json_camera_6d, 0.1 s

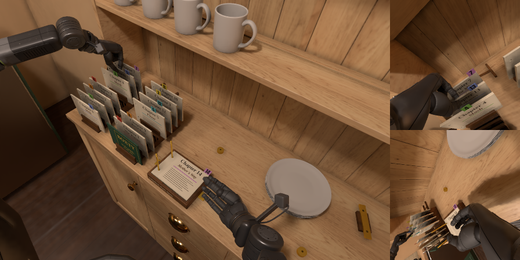R 40 140 671, -72 -57 39, 32 23 92, 19, tips 16 30 125, 21 64 126, 4 64 125, -13 64 122, -27 66 109. L -294 -235 937, 2 60 80, -59 65 -47, 0, tips 15 -39 124, 17 -54 125, 7 -45 63, -10 -43 56, -22 -42 51. Base. Camera 726, 3 -65 -76
{"right": {"position": [0.040, 0.140, 0.671], "rotation": [0.617, -0.787, -0.021, 0.322, 0.228, 0.919], "gripper": 0.019, "thumb": [0.016, 0.030, 0.125], "index": [0.021, 0.064, 0.126], "middle": [0.004, 0.064, 0.125], "ring": [-0.013, 0.064, 0.122], "little": [-0.027, 0.066, 0.109]}, "left": {"position": [-0.294, -0.235, 0.937], "rotation": [0.804, 0.464, -0.373, -0.594, 0.651, -0.473], "gripper": 0.000, "thumb": [0.015, -0.039, 0.124], "index": [0.017, -0.054, 0.125], "middle": [0.007, -0.045, 0.063], "ring": [-0.010, -0.043, 0.056], "little": [-0.022, -0.042, 0.051]}, "base": [0.000, 0.000, 0.000]}

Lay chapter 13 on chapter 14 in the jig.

{"right": {"position": [0.041, 0.137, 0.667], "rotation": [0.611, -0.790, -0.050, 0.340, 0.205, 0.918], "gripper": 0.019, "thumb": [0.015, 0.030, 0.125], "index": [0.021, 0.064, 0.126], "middle": [0.004, 0.064, 0.125], "ring": [-0.013, 0.065, 0.122], "little": [-0.028, 0.067, 0.109]}, "left": {"position": [-0.294, -0.235, 0.936], "rotation": [0.803, 0.464, -0.375, -0.596, 0.650, -0.472], "gripper": 0.000, "thumb": [0.017, -0.053, 0.119], "index": [0.019, -0.040, 0.119], "middle": [0.007, -0.045, 0.063], "ring": [-0.011, -0.043, 0.055], "little": [-0.022, -0.042, 0.051]}, "base": [0.000, 0.000, 0.000]}
